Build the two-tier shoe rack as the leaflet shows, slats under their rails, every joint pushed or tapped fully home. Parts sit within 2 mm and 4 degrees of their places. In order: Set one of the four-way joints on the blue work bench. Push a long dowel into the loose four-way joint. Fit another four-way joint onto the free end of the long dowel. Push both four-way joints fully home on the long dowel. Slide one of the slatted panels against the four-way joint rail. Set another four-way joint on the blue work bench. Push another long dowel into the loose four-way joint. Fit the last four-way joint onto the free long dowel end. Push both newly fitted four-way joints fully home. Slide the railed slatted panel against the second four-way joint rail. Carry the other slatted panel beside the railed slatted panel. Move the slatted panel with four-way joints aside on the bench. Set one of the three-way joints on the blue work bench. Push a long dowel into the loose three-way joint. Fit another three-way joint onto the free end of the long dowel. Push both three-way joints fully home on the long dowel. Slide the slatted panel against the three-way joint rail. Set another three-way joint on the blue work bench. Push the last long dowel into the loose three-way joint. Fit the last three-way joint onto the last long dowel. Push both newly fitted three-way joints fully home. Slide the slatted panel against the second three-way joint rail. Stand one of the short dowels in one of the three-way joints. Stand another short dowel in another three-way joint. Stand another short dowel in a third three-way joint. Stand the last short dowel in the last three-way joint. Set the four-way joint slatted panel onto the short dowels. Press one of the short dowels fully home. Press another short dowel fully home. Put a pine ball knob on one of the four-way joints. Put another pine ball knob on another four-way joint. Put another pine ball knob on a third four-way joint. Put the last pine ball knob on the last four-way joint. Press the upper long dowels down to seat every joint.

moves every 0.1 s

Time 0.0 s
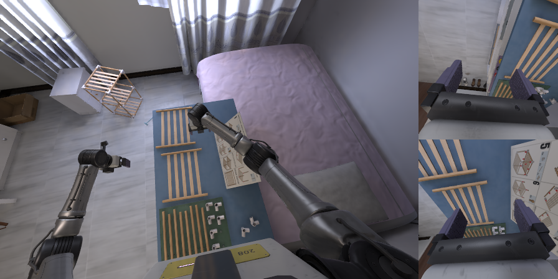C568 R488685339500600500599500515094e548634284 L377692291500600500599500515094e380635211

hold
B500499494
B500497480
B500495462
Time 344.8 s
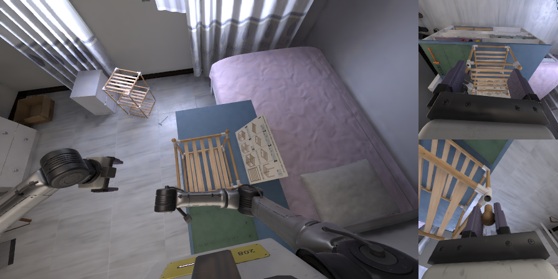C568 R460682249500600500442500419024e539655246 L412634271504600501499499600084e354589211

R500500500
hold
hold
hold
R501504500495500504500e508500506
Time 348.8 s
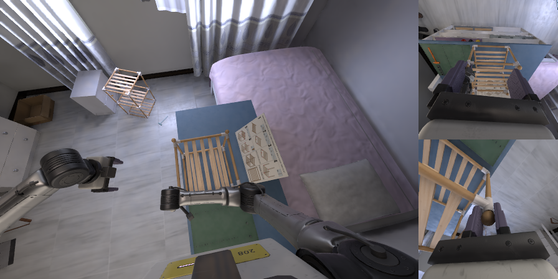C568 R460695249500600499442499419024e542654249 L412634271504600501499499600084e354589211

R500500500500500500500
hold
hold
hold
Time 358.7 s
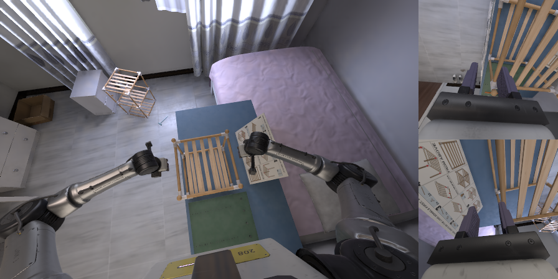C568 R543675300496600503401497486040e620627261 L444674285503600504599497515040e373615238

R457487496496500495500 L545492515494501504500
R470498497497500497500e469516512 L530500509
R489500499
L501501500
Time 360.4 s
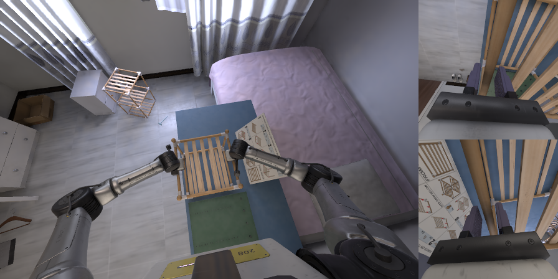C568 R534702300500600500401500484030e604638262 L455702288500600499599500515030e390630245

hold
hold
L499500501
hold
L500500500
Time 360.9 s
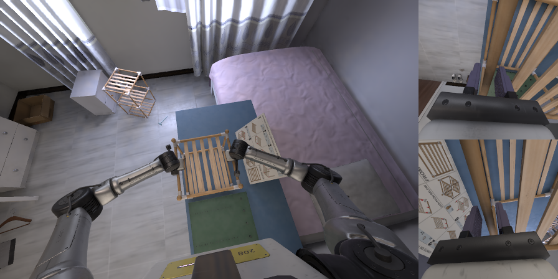C568 R534702300500600500401500484030e604638262 L454702288500600500599500515030e390630245

hold
hold
R500500500500500500470 L500500500500500500470
hold
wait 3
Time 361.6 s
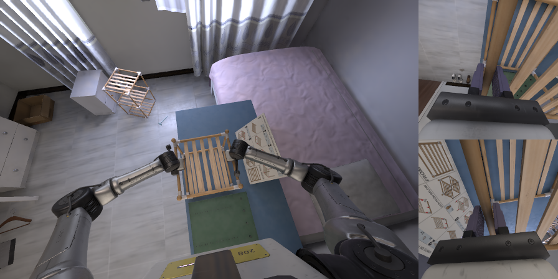C568 R534702300500600500401500484017e604638262 L454702288500600500599500515016e390630245

hold
hold
hold
hold
hold
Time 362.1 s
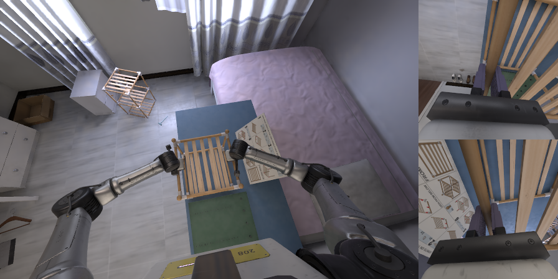C568 R534702300500600500401500484014e604638262 L454702288500600500599500515014e390630245

R499500499 L501500499
R498500498 L503500498
R497500498 L504500498
R497500498 L504500498
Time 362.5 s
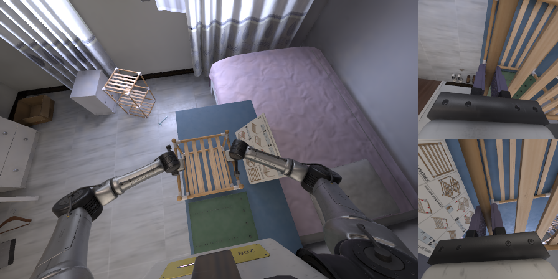C568 R533702300501600500401501484014e603639262 L455702288499600499599501516014e391630245

L504500498
hold
R499500499500501501500 L502500499
R500500499 L500500499
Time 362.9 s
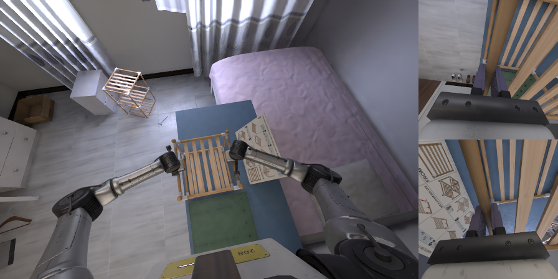C568 R534702300500600500401500484014e604639262 L455702287500600499599500516014e390630245

R500500500 L499500499
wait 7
L500500499
hold
hold
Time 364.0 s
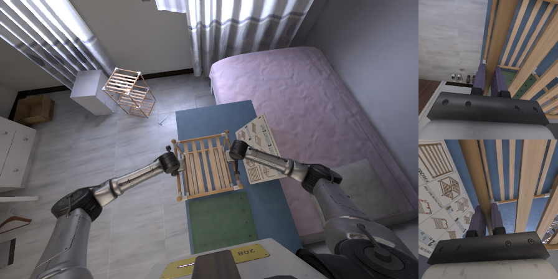C568 R534702300500600500401500484014e604639262 L455702287500600500599500516014e390630244

hold
R501500500 L500500499
hold
L501500499
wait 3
R500500500500501500516 L500500499500501500516
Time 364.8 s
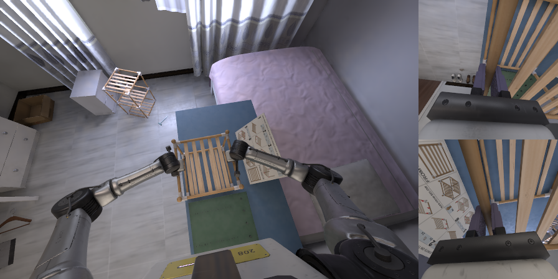C568 R534702300500600500401500484014e604638262 L455702287500600500599500516014e390630244

hold
hold
hold
hold
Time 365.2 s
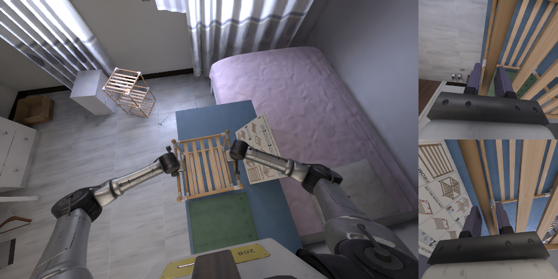C568 R534702300500600500401500485030e604638262 L455702286500600499599500515030e390630244

hold
hold
hold
R500487500 L500487501
R500472500500500500510 L500472501500500500510
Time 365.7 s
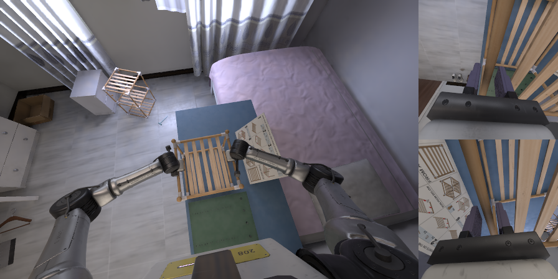C568 R534698300500600500401500485030e605638262 L455699286500600500599500515030e389630244

R500459501 L500459501e488484505
R500453500e507490507 L500453500e487482507
R500450499 L499450501e488482508
R500452499500499500500 L500453501500499500500e490484507
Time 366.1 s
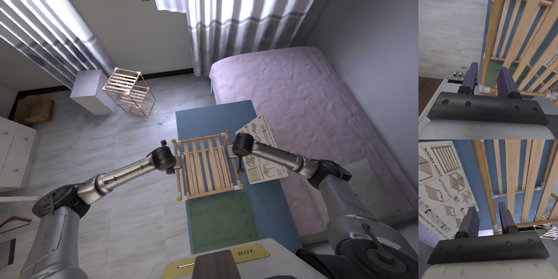C568 R534678299500600500401500485040e608634265 L455678287500600500599500515040e384622247

R501470499 L500470501
R500490500 L500489500500500500500
hold
hold
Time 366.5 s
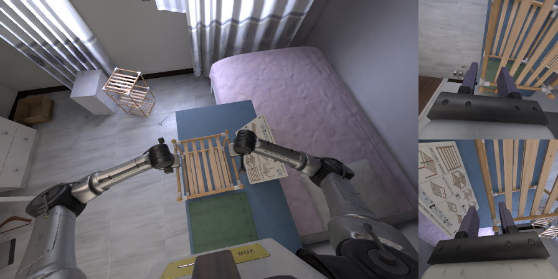C568 R534673299500600500401500485040e609632267 L454673287500600500599500516040e383620248

R500500500
hold
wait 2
R500517500500500500490 L500517500500500500490
R500534500 L500534500
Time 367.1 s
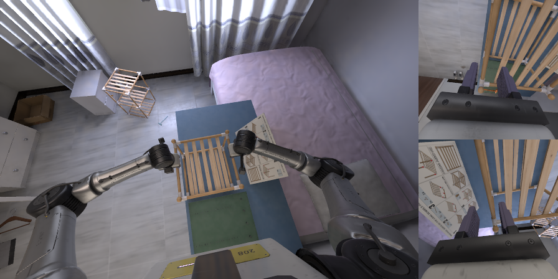C568 R534676300500600500401500485040e609632266 L455676287500600500599500516040e383621248

R500542499 L500542498
R500541501 L500541500
R501541501 L500541500
R501538500 L500539499e510511497
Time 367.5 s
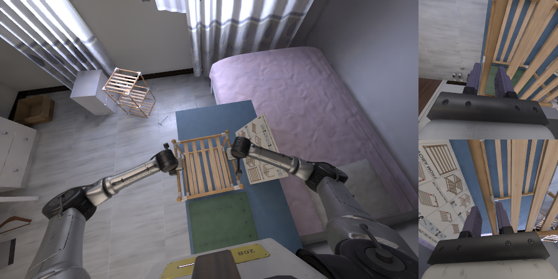C568 R534694300500600500401500485030e606636263 L455694287500600500599500516030e388628245

R500528500 L500528499
R499516501 L500515500
R500507501 L500507501
hold
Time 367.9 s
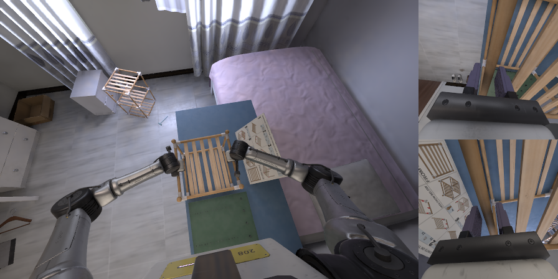C568 R534703300500600500401500485030e604639262 L455703286500600500599500515030e390630244

hold
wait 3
L500499500
hold
hold
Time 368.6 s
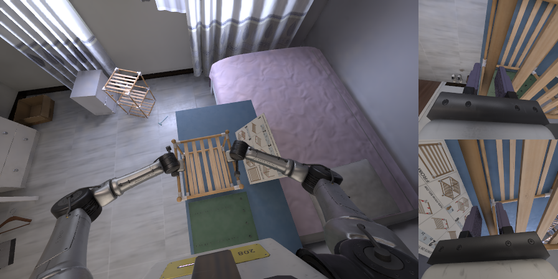C568 R534703300500600500401500484030e604639262 L455703287500600500599500516030e390630244

hold
R500499500500500500470 L499500500500501500470
hold
L500500500500500500500
hold
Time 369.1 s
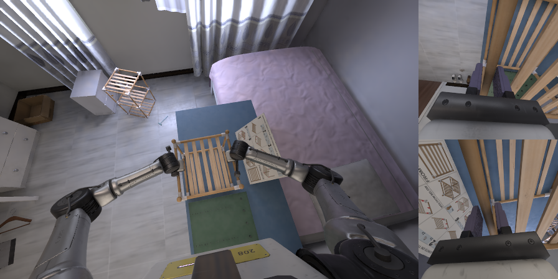C568 R534702300500600500401500484022e604638262 L455703287500600500599500515020e390630244

hold
hold
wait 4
R499500500 L501500500
R498500500 L502500501
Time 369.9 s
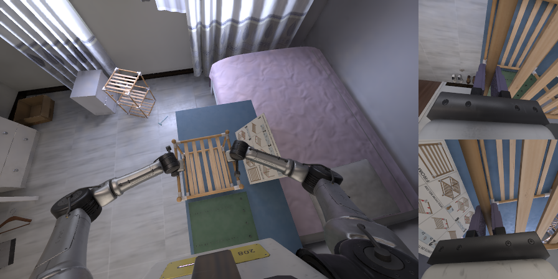C568 R534702300500600500401500484014e604638262 L455703287500600500599500515014e390630244

R497500500 L503499501
R496500500 L503499500500500500500
hold
hold
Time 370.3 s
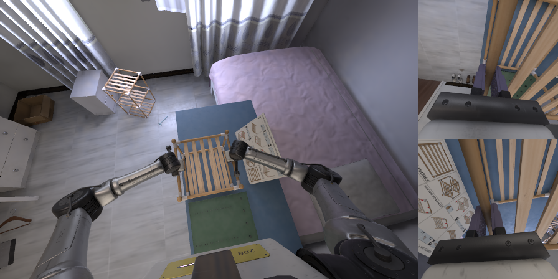C568 R533702300500600500401500484014e604639262 L455702287499600500599501516014e390630244

R499500500 L502500500
R501500500 L500500500
hold
hold
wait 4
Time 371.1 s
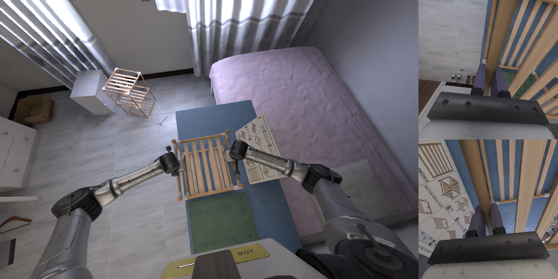C568 R534702300500600500401500484014e604638262 L455703287500600500599500516014e390630244

R501500500500501500500
L499500499
hold
hold
hold
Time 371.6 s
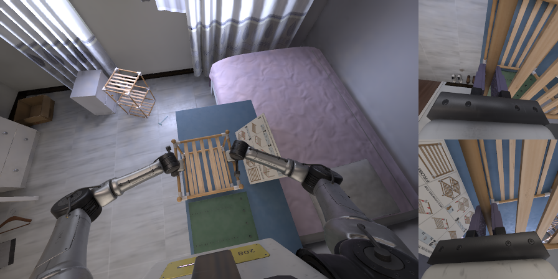C568 R534702300500600500401500485014e604638262 L455703287500600500599500516014e390630244

R500500501
hold
R499500500
hold
hold
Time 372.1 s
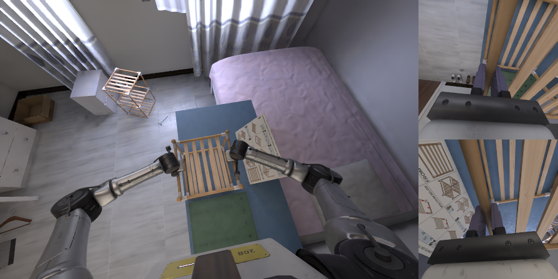C568 R534702300500600500401500485014e604638262 L454703287500600500599500516014e390630244

hold
R500500500500500500516 L500499499500501500516
hold
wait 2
L500500501500500500500
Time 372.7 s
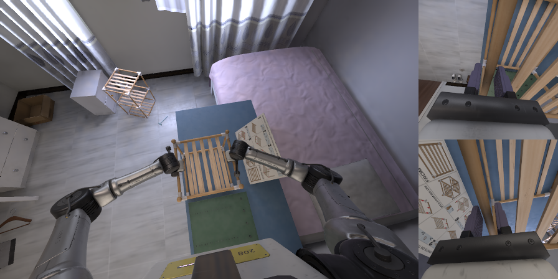C568 R534702300500600500401500485030e604638262 L454702286500600500599500515030e390630244

hold
hold
hold
R500487500 L500487500
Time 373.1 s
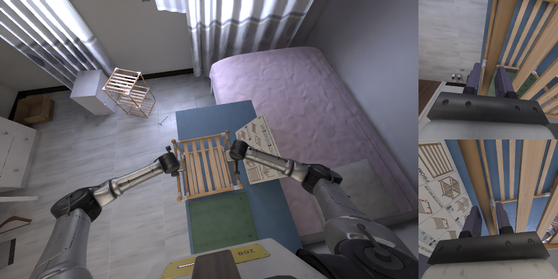C568 R534702300500600500401500485030e604638262 L454702286500600500599500515030e390630244

R500473500500500500510 L500473500500500500510
R500460501e507492506 L500460501
R500453500e507491507 L500453501
R500449499 L500449501
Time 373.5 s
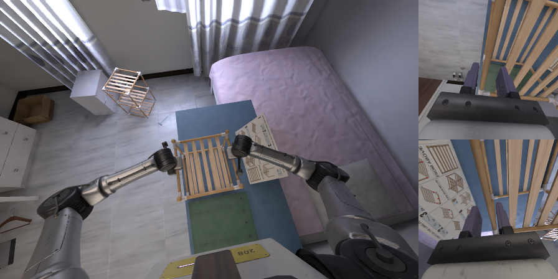C568 R534684300500600500401500485034e607635264 L454684287500600500599500515040e385625246

R501452500 L500452501
R501470500 L500470501
hold
R500500499
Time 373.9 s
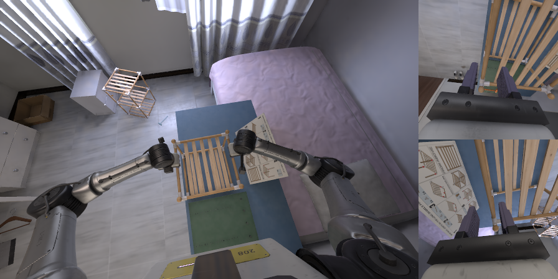C568 R534673300500600500401500485040e609631267 L454673287500600500599500515040e383620248

hold
L500500500
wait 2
R500517500500500500490 L500517500500500500490e502503499
R500534500 L500534500e505509497
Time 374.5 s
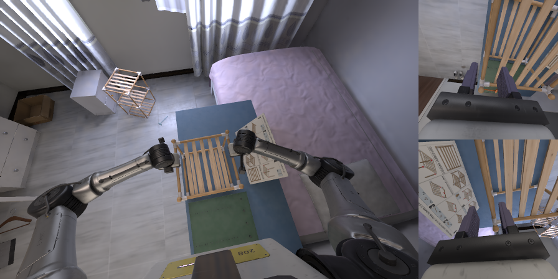C568 R534676300500600500401500485040e609632266 L454676287500600500599500515040e383621248

R500542499 L500542498
R500541501 L500541499
R500540501500499500500 L500540500
R500538500 L500538500
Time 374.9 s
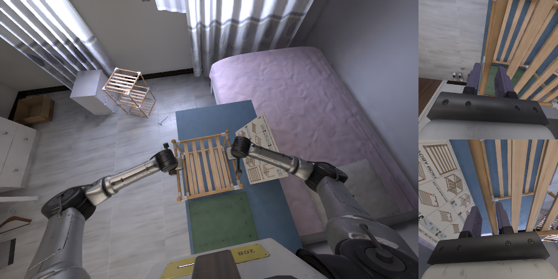C568 R534694300500600500401500484030e606636263 L454694287500600500599500515030e387627245

R500528500 L500528500
R500516500 L500516499
R500507501 L500507500
hold
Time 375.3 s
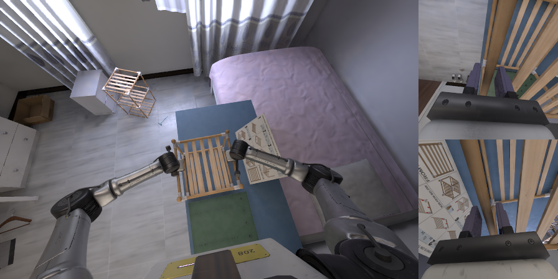C568 R534702300500600500401500484030e604638262 L454702287500600500599500515030e390630244

R500500500
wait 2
R500500500500500500470 L500499500500500500470
hold
R500499500
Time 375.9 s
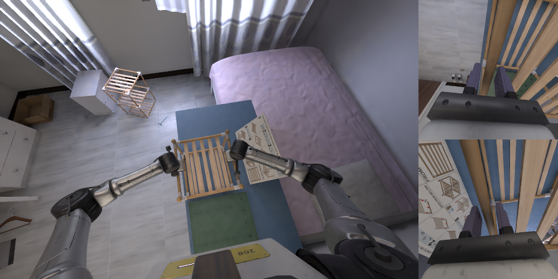C568 R534702300500600500401500484030e604638262 L454702287500600500599500515026e390630244

hold
hold
hold
hold
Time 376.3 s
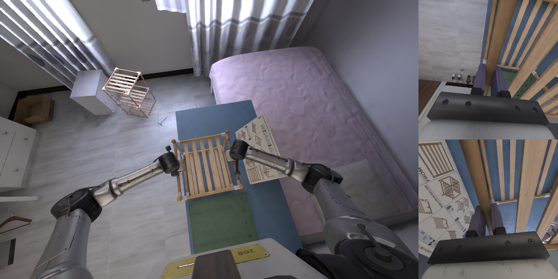C568 R534702300500600500401500484014e604638262 L454702287500600500599500515014e390630244

hold
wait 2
L502500501
L504500502
L506500502500499500500
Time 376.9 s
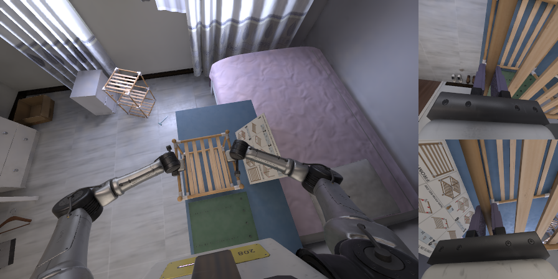C568 R534702300500600500401500484014e604638262 L455702287500600500599500516014e390630244

L506500501
hold
hold
L499500499
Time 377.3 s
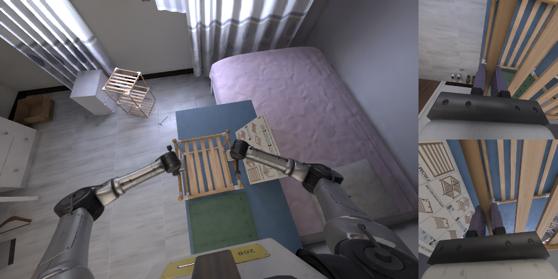C568 R534702300500600500401500484014e604638262 L456702287499600500599501516014e391631245

L496500499
L496500499
hold
R501500501
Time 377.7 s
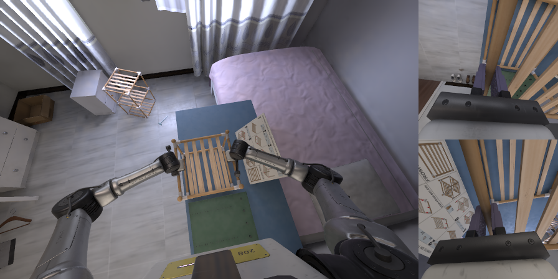C568 R534702300500600500401500484014e604638262 L455702287500600500599500516014e390630244

L500500500
hold
hold
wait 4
L500500499
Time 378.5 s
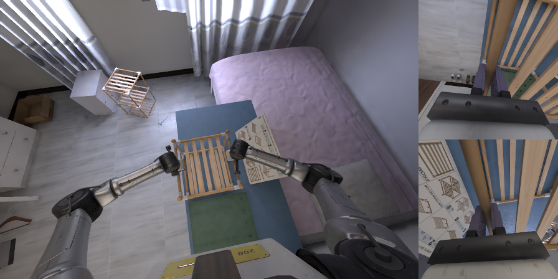C568 R534702300500600500401500484014e604638262 L455702287500600500599500516014e390630244

hold
R501500499
hold
R500500500
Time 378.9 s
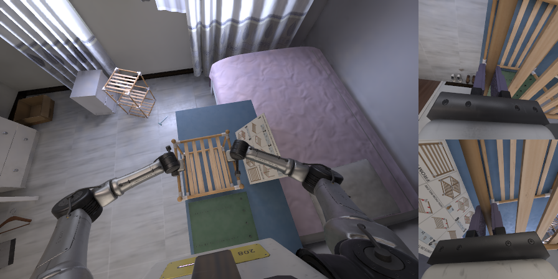C568 R534702300500600500401500484014e604638262 L455702287500600500599500516014e390630244

hold
R500500500500500500516 L501500500500501500516
hold
L500500500500500500500
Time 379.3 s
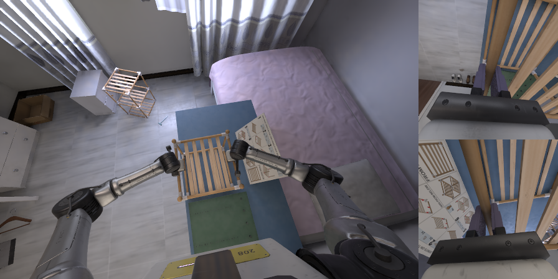C568 R534702300500600500401500484014e604638262 L455702287500600500599500516014e390631244

hold
hold
hold
hold
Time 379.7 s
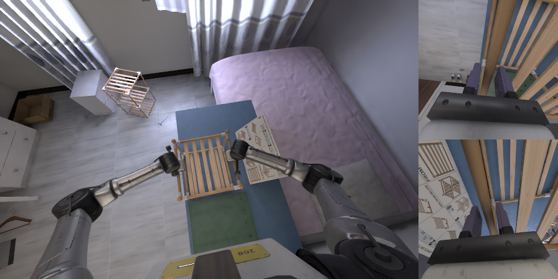C568 R534702300500600500401500484030e604638262 L455702287500600500599500516030e390631244

hold
R500487500 L500487500e495493503
R500473500500500500510 L500473500500500500510e491488505
R500460502 L500460501e488485505
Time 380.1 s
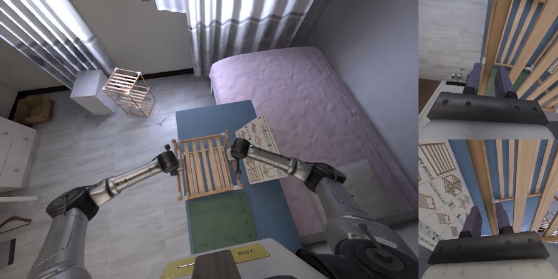C568 R534694300500600500401500484031e606637263 L455694287500600500599500516030e388628245

R500454500 L500453500e488484506
R500450500 L500449501e488482507
R499452500e503490509 L499452501
R500470500 L500470500
